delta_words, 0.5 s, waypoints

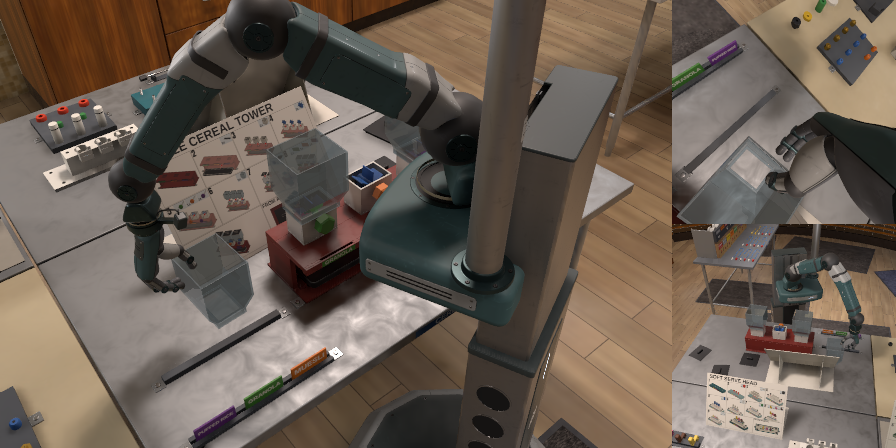R -324 871 857, 47 79 38, -60 61 -52, 28, tips 15 26 124, 21 68 125, 4 68 125. Base. Camera 1811, -3 66 75, 100 4 0

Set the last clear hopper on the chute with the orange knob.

R down 18 tipaway 0 open 1t500500500i500500500m500500500 B500500500
